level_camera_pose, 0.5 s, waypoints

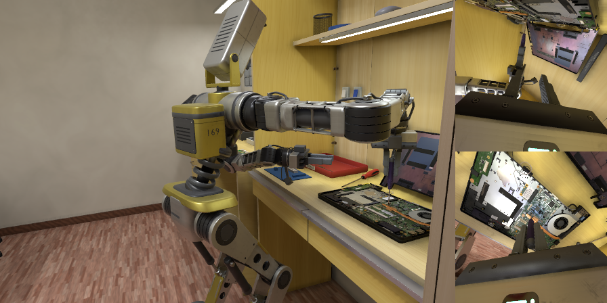R 468 274 840, 0 100 0, 93 0 -37, 13. L 323 260 952, 90 0 -43, 43 0 90, 36. Base. Camera 399, -1 22 98, 100 5 0
R617569460500600500593500463013 L581565488590500457543500590036 B500500500

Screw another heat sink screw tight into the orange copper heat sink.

R617568460500600500582500557000
